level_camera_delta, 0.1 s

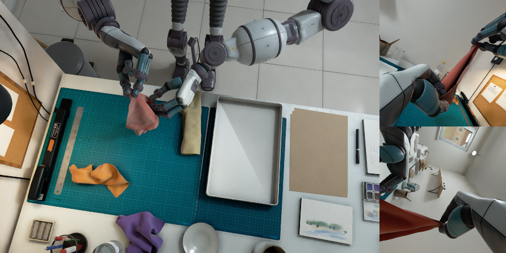R -146 668 300, -5 16 -99, 94 -34 -10, 0, tips 19 50 153, 25 68 155, 9 56 78. L -110 878 351, -91 36 -20, -14 19 97, 16, tips 21 -40 153, 30 -76 155, 6 -77 154. Base. Camera 1038, 1 96 29, 100 -1 0

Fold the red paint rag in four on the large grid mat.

R500500500500500500500t503513496i502487495m500500500 L500500500500500500493t500495499i500502499m500501500 B500500500
